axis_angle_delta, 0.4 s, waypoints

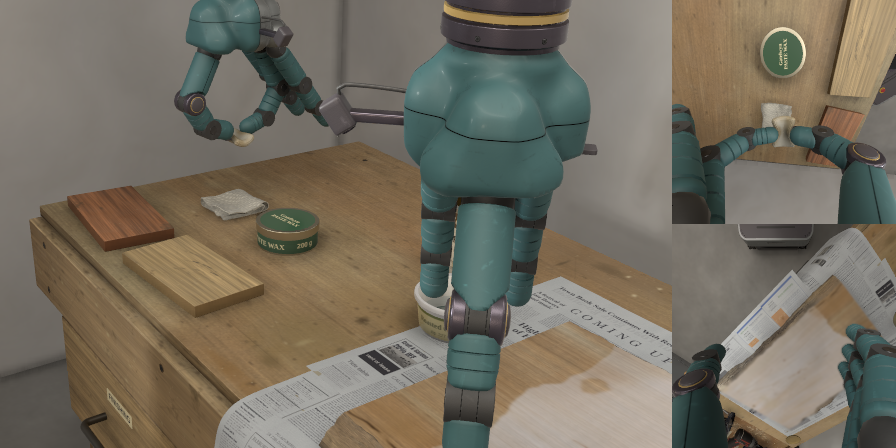R 751 58 234, 0 0 -100, 0 100 0, 202, tips 0 -119 232, 37 116 235, 0 116 235, -37 116 235. L 367 767 142, 0 -2 -100, -60 -80 1, 17, tips 0 24 208, 37 -157 213, 0 -21 211, -37 -158 212. Camera 741 -569 598, -14 90 -40, 99 17 3

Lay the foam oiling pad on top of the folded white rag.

right position: 0.0 0.0 0.0; rotation: 0.34 0.91 -0.24 0.1
left position: -1.9 3.7 -6.1; rotation: 0.96 -0.21 -0.17 1.2; gripper: 1.5; thumb: 0.0 -0.1 -0.1; index: 0.0 -0.5 -0.5; middle: 0.0 0.1 0.0; ring: 0.0 -0.4 -0.4
